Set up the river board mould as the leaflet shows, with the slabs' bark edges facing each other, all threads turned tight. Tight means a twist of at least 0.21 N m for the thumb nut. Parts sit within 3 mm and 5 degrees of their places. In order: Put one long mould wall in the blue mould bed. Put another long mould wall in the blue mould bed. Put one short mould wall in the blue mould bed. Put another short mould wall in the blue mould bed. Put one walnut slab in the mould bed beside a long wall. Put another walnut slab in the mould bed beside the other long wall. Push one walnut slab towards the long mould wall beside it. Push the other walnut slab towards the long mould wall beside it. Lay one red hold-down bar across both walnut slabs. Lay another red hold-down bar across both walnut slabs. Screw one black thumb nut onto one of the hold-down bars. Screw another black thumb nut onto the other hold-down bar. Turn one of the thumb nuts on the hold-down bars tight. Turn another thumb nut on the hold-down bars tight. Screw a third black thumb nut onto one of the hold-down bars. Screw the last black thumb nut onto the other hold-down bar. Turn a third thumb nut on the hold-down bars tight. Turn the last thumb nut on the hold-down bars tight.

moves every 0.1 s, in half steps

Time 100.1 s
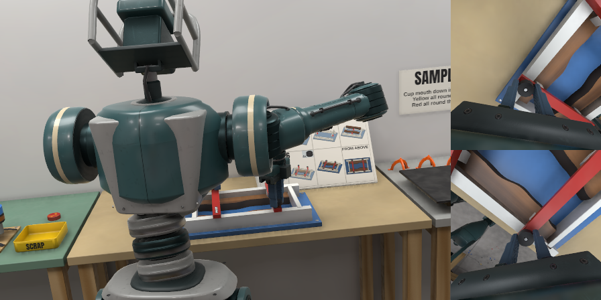C516 R524647611499600500561500579029e581568569 L476648660500600500536500407031e413577622

R498500500500608500500 L496500500500606500500
R498500500500608500500 L496500500500606500500
R498500498500608500500e502500498 L496500500500608500500
R498500498500608500500 L496498500500608498500
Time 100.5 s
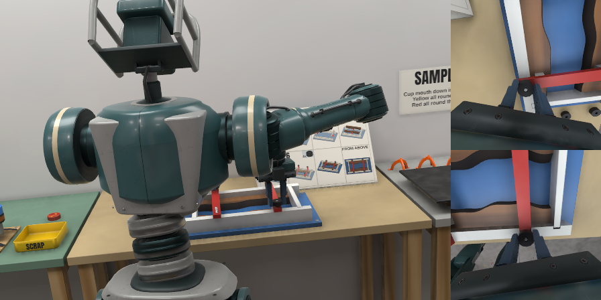C516 R524647611500600501599500512029e581569569 L476648660499600501460500408031e413578622

R498500498500606500500 L496498502500608498500
R498500498498608500500e500502500 L496498502500608500500e498496498
R496500498498608502500 L496498502500608500500
R496500498500606502500 L496498502500606500500
